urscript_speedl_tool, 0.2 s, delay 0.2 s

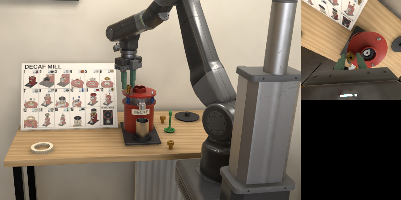R -79 434 1490, 0 100 0, 71 0 70, 34. Base. Camera 652, 1 32 95, 100 -3 0

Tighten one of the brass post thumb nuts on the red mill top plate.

speedl(in_tool([0.004, -0.003, 0.002, -0.02, 0.03, -1.95]), a=5)
rq_move(175)
set_base([0.000, 0.000, 0.00])
